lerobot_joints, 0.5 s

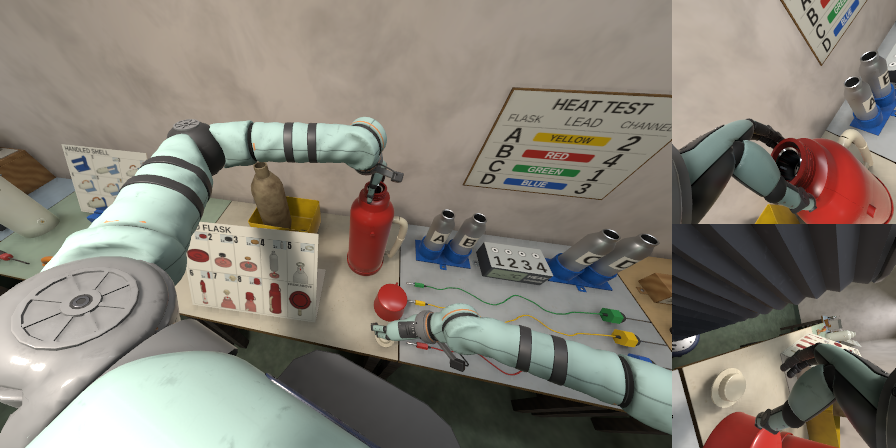R joints 55 40 -91 108 72 -30 -45, 307 0 118, 36 23 -91, -55 84 0, 60, tips 13 3 104, 17 75 105, 3 75 105. L joints 76 56 -69 105 80 -88 97, 538 156 353, 0 -1 -100, -100 -3 0, 70, tips 13 2 105, 18 -80 105, 3 -81 105. Torso joints 353. Base. Head 27 47. Camera 81 37 742, 59 31 -75, 45 -89 -1
{"right_j1.pos": 54.9, "right_j2.pos": 40.5, "right_j3.pos": -90.9, "right_j4.pos": 108.3, "right_j5.pos": 72.2, "right_j6.pos": -30.3, "right_j7.pos": -44.9, "right_grip.pos": 74, "right_thumb_x.pos": 12.6, "right_thumb_y.pos": 3.2, "right_thumb_z.pos": 104.5, "right_index_x.pos": 17.4, "right_index_y.pos": 75.3, "right_index_z.pos": 105.5, "right_middle_x.pos": 2.9, "right_middle_y.pos": 75.4, "right_middle_z.pos": 105.0, "left_j1.pos": 76.1, "left_j2.pos": 56.0, "left_j3.pos": -68.8, "left_j4.pos": 104.5, "left_j5.pos": 79.8, "left_j6.pos": -87.6, "left_j7.pos": 96.5, "left_grip.pos": 87, "left_thumb_x.pos": 12.8, "left_thumb_y.pos": 2.2, "left_thumb_z.pos": 104.6, "left_index_x.pos": 17.5, "left_index_y.pos": -80.4, "left_index_z.pos": 105.2, "left_middle_x.pos": 3.4, "left_middle_y.pos": -80.6, "left_middle_z.pos": 105.3, "t1.pos": 353.0, "forward.pos": 0.0, "left.pos": 0.0, "turn_left.pos": 0.0, "pan.pos": 26.7, "tilt.pos": 46.9}

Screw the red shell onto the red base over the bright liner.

{"right_j1.pos": 54.8, "right_j2.pos": 40.4, "right_j3.pos": -90.8, "right_j4.pos": 108.4, "right_j5.pos": 72.0, "right_j6.pos": -30.4, "right_j7.pos": -44.6, "right_grip.pos": 74, "right_thumb_x.pos": 12.7, "right_thumb_y.pos": 2.9, "right_thumb_z.pos": 104.5, "right_index_x.pos": 17.4, "right_index_y.pos": 75.5, "right_index_z.pos": 105.4, "right_middle_x.pos": 3.0, "right_middle_y.pos": 75.5, "right_middle_z.pos": 105.0, "left_j1.pos": 85.3, "left_j2.pos": 47.3, "left_j3.pos": -78.0, "left_j4.pos": 97.8, "left_j5.pos": 94.0, "left_j6.pos": -113.9, "left_j7.pos": 142.7, "left_grip.pos": 88, "left_thumb_x.pos": 12.9, "left_thumb_y.pos": 2.4, "left_thumb_z.pos": 104.8, "left_index_x.pos": 17.5, "left_index_y.pos": -80.5, "left_index_z.pos": 105.2, "left_middle_x.pos": 3.1, "left_middle_y.pos": -81.2, "left_middle_z.pos": 105.4, "t1.pos": 353.0, "forward.pos": 0.0, "left.pos": 0.1, "turn_left.pos": 0.0, "pan.pos": 26.7, "tilt.pos": 46.9}
